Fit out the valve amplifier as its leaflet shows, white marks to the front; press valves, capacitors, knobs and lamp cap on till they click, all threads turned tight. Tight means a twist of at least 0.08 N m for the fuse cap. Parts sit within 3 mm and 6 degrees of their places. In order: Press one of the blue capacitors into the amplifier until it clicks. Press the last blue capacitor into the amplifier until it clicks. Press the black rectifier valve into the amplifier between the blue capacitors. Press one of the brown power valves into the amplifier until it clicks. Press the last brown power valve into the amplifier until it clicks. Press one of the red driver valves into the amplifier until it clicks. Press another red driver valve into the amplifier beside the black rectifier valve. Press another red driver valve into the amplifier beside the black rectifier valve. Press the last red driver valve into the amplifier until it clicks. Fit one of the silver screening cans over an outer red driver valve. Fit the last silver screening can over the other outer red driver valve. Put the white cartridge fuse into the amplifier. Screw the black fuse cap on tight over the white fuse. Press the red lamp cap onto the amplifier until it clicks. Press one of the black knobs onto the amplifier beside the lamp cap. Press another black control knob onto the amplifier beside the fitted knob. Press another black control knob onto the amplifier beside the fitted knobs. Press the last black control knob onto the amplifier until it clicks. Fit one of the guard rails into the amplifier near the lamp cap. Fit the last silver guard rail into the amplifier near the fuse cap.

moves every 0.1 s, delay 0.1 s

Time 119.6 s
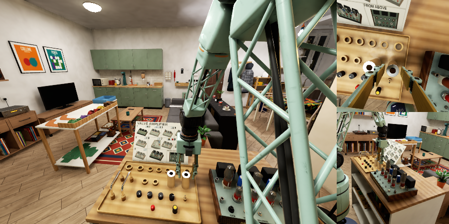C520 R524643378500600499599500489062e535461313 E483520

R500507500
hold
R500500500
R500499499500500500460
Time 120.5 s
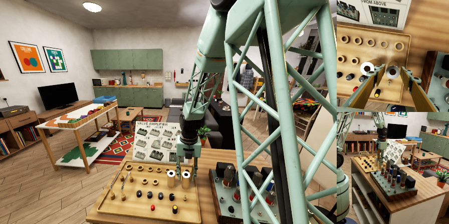C520 R524645378500600500599500489053e534461315 E483520

R500500500500500500490
R500500500500500500490
R500500500500500500490
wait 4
R500495500
R500489500
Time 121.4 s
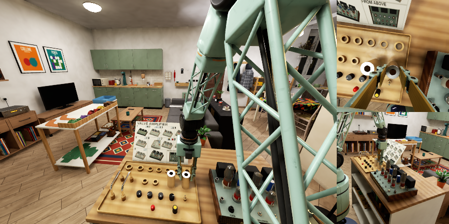C520 R524645378500600500599500489045e534461315 E483520

R500477500
R501467500
R504456497
R509452493
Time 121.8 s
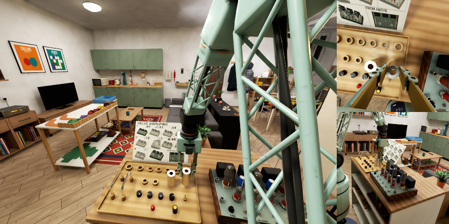C520 R525633378500600501599500489045e537456302 E483520

R520454486
R530461480
R539470475
R543477472499501499500
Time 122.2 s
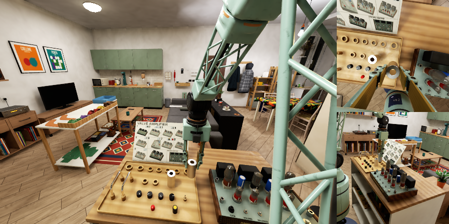C520 R532617373499600501599502489045e541452285 E483520

R545481472
R546481471498501497500
R547480473
R548481475498501496500
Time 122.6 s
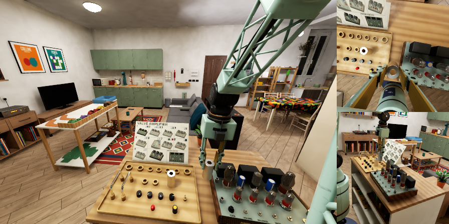C520 R550608361497600502599503488045e545449267 E483520

R549481477
R549481479498501497500
R550480482
R552481484497501496500
